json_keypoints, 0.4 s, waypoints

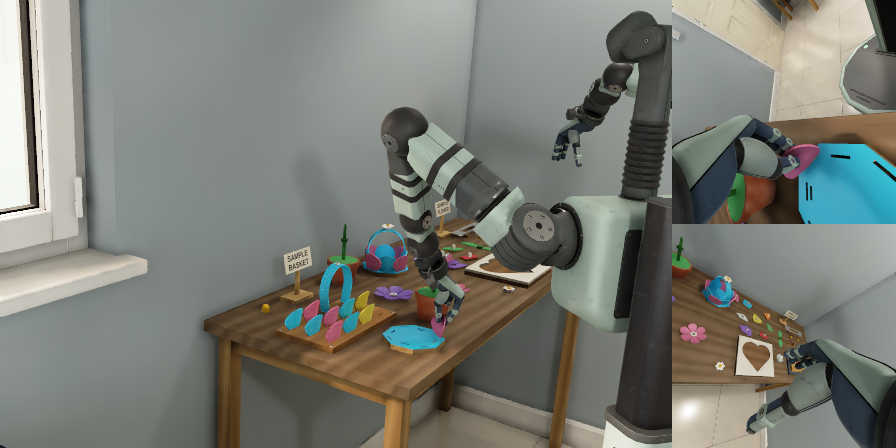R 535 -172 391, 0 0 -100, 100 0 0, 81, tips 13 -10 103, 18 89 104, 3 90 105, -11 90 102. L 376 211 53, 17 13 -98, -2 99 13, 0, tips 12 -32 105, 19 -45 106, 5 -45 105, -9 -37 46. Base. Camera -1032 910 653, 93 -29 -24, -28 -96 5
{"right": {"points": [535.3, -171.4, 510.5, 484.7, -171.5, 390.6, 585.3, -171.5, 390.4], "thumb": [12.5, -10.3, 103.3], "index": [17.8, 89.0, 104.3], "middle": [3.3, 89.6, 105.3], "ring": [-10.6, 89.9, 102.2]}, "left": {"points": [355.0, 194.8, 170.2, 375.7, 220.9, 54.4, 376.1, 200.8, 51.8], "thumb": [12.4, -32.0, 104.7], "index": [19.5, -44.6, 105.6], "middle": [4.9, -45.1, 105.2], "ring": [-8.8, -36.6, 46.5]}, "base": [0.0, 0.0, 0.000]}

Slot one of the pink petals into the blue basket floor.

{"right": {"points": [535.0, -171.9, 510.6, 484.5, -171.9, 390.7, 585.1, -171.9, 390.5]}, "left": {"points": [354.4, 193.8, 174.7, 375.0, 223.0, 59.4, 375.6, 196.7, 55.9], "thumb": [12.2, -28.0, 104.7], "index": [19.2, -48.1, 105.6], "middle": [4.9, -48.9, 105.3], "ring": [-8.7, -36.6, 46.4]}, "base": [-0.1, 0.0, 0.000]}
